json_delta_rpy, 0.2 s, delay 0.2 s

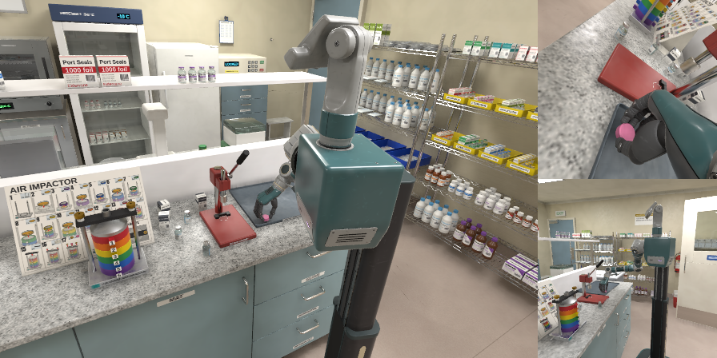R 93 -526 33, 0 1 -100, 98 22 0, 23, tips 15 29 124, 21 65 125, 3 68 125, -12 60 122, -28 62 110. Base. Camera 302 597 789, -17 -88 -45, -99 16 5

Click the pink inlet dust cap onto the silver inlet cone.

{"arm": {"grip": 0.09}}
